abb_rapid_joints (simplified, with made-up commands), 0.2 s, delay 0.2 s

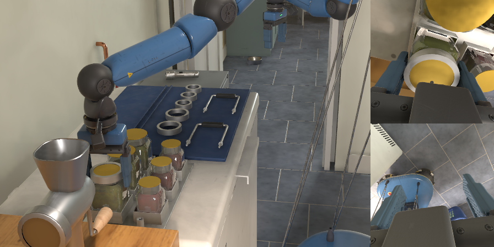R joints 18 15 88 0 -103 -18, 507 -351 85, 0 0 -100, 0 -100 0, 94. L joints 72 50 29 0 -79 -131, 262 794 88, 0 0 -100, -85 -52 1, 75. Torso joints 799. Base. Camera -558 1522 677, 58 -71 -40, -79 -62 -5
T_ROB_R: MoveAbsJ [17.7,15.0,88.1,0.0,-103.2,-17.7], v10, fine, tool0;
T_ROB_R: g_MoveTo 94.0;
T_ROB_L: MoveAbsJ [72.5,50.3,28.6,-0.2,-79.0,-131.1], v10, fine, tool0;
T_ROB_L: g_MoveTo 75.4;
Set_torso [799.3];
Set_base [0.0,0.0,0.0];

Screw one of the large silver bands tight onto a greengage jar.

T_ROB_L: MoveAbsJ [72.5,50.0,29.3,-0.2,-79.4,-131.2], v20, fine, tool0;
T_ROB_L: g_MoveTo 88.4;
Set_base [-0.1,0.1,0.0];
